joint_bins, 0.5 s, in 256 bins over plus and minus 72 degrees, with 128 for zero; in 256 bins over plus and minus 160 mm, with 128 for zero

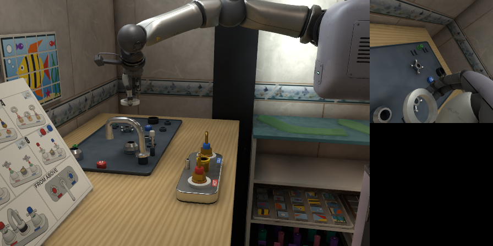R joints 104 2 55 53 90 90 -60, 616 -64 171, 0 0 -100, 29 -96 0, 46, tips 13 10 104, 20 69 105, 5 69 105, -8 36 47. Torso joints 826. Base. Camera 289 862 396, 17 -94 -29, -98 -18 1

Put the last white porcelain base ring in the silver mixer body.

143 137 132 181 127 128 153 100 128 128 128 128 128 128 128 128 128 128 128 128 128 128 128 128
